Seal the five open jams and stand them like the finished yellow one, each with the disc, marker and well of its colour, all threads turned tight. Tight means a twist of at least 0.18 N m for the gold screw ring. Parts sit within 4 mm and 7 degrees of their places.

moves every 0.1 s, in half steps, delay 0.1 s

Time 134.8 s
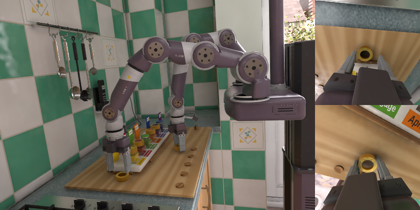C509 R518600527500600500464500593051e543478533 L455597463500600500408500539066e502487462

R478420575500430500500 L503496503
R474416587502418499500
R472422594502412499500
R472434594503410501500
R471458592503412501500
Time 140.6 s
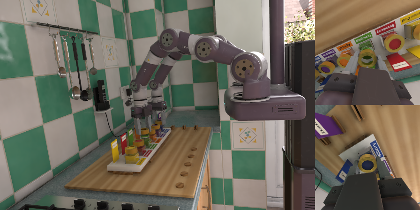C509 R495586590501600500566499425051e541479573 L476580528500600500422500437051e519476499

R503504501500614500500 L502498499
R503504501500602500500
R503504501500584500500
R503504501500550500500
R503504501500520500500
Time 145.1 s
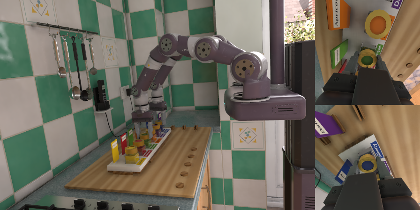C509 R495586590500600500575500434051e541480573 L476587528501600500594499466051e518481500

R502500499500600500500 L502504499500616500500
R502500499500584500500 L502504499500614500500
R498498501500552500500 L502504499500614500500
R500498500500520500500 L502504499500614500500
L502504499500604500500
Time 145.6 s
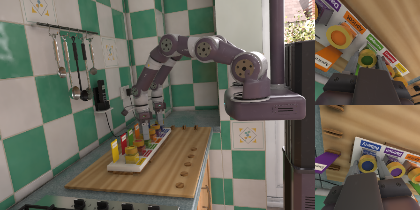C509 R496587590501600500517500401051e541480573 L476587528501600499506499400051e518481500

L502504499500584500500
L502504499501550502500
hold
L502502499500504500500
hold
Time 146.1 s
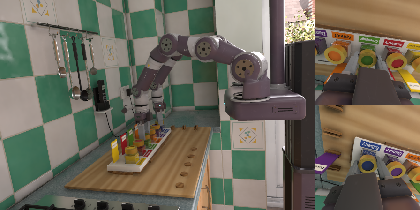C509 R496587590501600500516500401051e541480573 L476587528500600500466500406051e518481500

hold
R500498500500504500513 L502502499500500500513
hold
hold
hold
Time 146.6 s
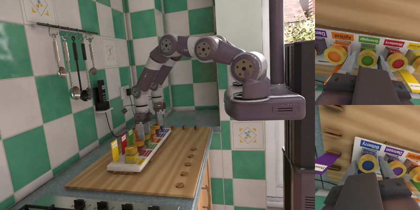C509 R495587590501600500515500401064e541480573 L476588528500600499466499406064e518481500

R503496497 L503498497500496500500
R503490497 L503498497500468500500
R502480499501496502500 L503498497500438500500
R502460506501484502500 L502498499500414500500
R503444514500466500500 L500498500501400502500
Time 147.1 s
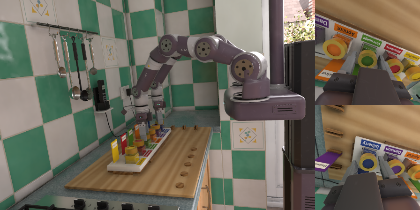C509 R495584590500600500517500401064e542479573 L476587528501600499497499400064e518481500

R504448524500442500500 L501498497501396502500
R502462533501420502500 L501496497500394500500
R502482539503408501500 L501498497500394500500
R503494541503404501500 L500498500500394500500
R503498541503402501500 L500498500500394500500
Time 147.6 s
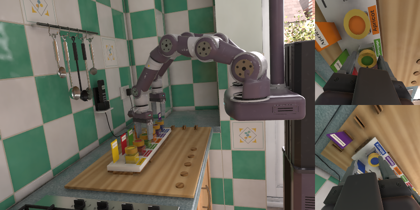C509 R496574600499600500580501440064e546473577 L476587528500600499587499451064e518482500

R502498539505402503500 L501498497500394500500
R503498541505402503500 L503498495501396502500
R504498539504402501500 L503498495501396502500
R503498541504402501500 L501498497502394499500
R503498541507402502500 L501498497502396499500
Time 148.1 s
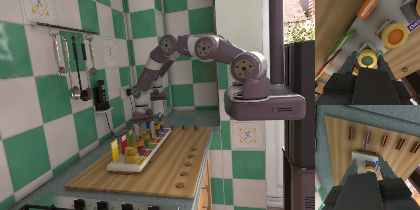C509 R496574610497600501598503518064e547475582 L476587528500600499593500536064e518481500

R503498541507400502500 L501498497500406500500
R502498539507402502500 L501496497500422500460
R503498535506410500500 L501498497500454500460
R502498531506422500500 L501498497500490500460
R503496520504446501500 L501498497500532500490
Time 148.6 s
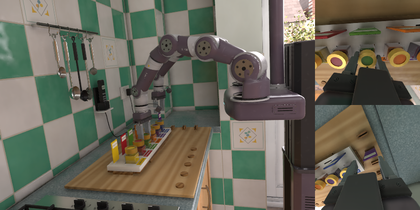C509 R496574621494600501548502588064e548479588 L476587528500600499551501586051e518482500

R501496510504470501500 L501500497500568500490
R503498501503488501500 L501500497500592500490
L501500497500606500500
R501498497 L501500497500610500500
L501500497500612500500
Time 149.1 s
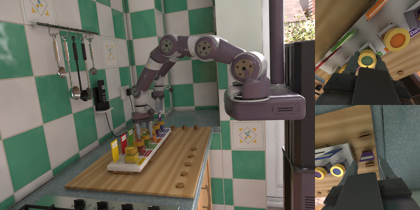C509 R496574624493600502529500596064e548480589 L476587528500600499596500529051e518482500

L501500497500612500500
L501500497500612500500
L501500497500612500500
L501500497498612501500
L501500497498612501500
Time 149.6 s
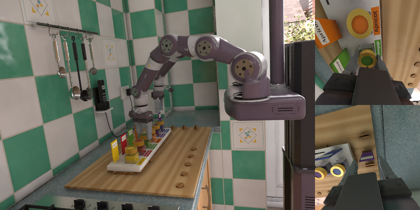C509 R496574624493600502529500596064e548480589 L476587528501600500573499431051e518482500

L501500497500610500500
L501500497500600500500
L501500497501582502500
L502500499500552500500
L502500499500520500500
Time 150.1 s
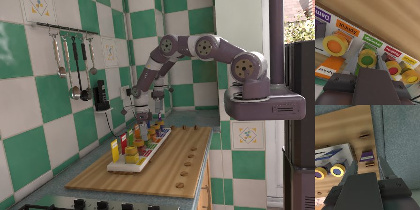C509 R496574624493600502529500596064e548480589 L476587528500600499493499400052e519482500

hold
hold
hold
hold
hold
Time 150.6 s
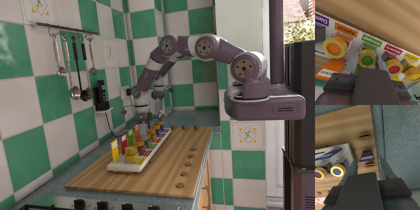C509 R496574624493600502529500596064e548480589 L476587528500600499492499400051e519482500

R503496497
hold
R501498497
hold
L502500499500502500513
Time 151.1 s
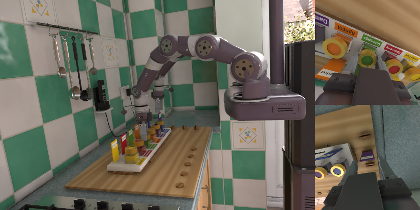C509 R496574624493600502529500596064e548480589 L476587528500600499492499400051e519482500

R501508497499498498500
R499520496
R499532496499500498500 L501492497
R499534496 L503482495
R503526495 L506462487500488500500
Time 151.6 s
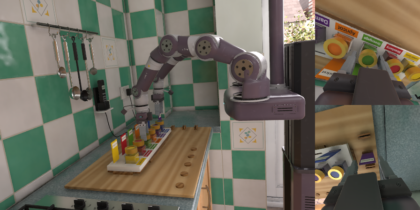C509 R495581624495600501529501596064e546485590 L476586528500600499491499400064e519481500

R503510497502500499460 L510442478500472500500
R503500497500500500460 L515438463500446500500
R501498497501498502460 L521444449500422500500
R501498497501500502490 L524464439500410500500
R501498497500500500490 L525484435500404500500
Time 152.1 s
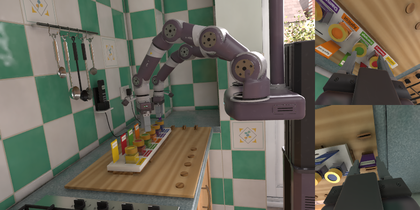C509 R495583623495600501528500596049e546486590 L480573520499600500536500407064e523469494

R499498498500500500490 L522496434500402500500
L523498436500402500530
R501490497 L525498435500402500500
R501480497 L525498435500402500500
R504454492e502496499 L525498435500402500500e497478472
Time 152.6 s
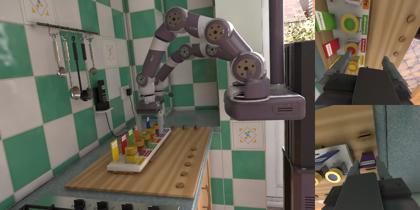C509 R495582623495600501529500596049e546486590 L486572503499600500596501472094e525460485

R507426483 L525500435500404500500
R513408458 L527500434502404499500
R522404432 L527498434502402499500
R520414407500500500500 L525498435500402500500
R510434389501500502500 L525500435500404500500
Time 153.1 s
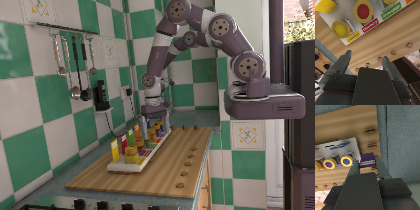C509 R499559610493600502529500596049e554466579 L494572484499600500575501566094e527454474

R489462386 L522500440500410500500
R470484392498500501500 L520498447500418500500
R445502404499500503500 L515498461499440498500
R423516414 L508500479499466498500
R411536428499500503500 L504500492500486500500
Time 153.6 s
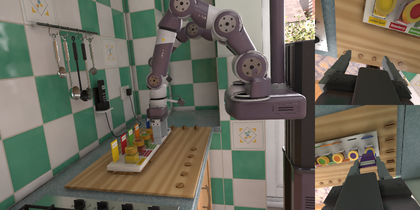C509 R491555586492600503529499596049e553461567 L498572472500600500523500597094e528452468

R408556444499500504500
R427564463
R453562478
R477544489
R492524496
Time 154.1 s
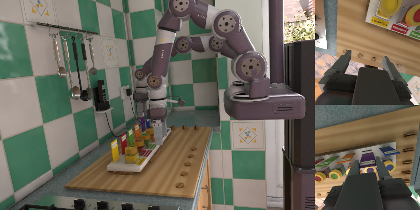C509 R472570574491600503529500596049e538479562 L498573472500600500519500598094e528452467

hold
R502504499
R502500499 L502498499
hold
hold
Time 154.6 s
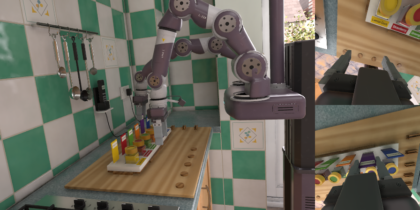C509 R471572574490599503529500596049e537482561 L498572472500600500519500598094e528452467

hold
R504498501
Re494486502
R504498501
hold
hold
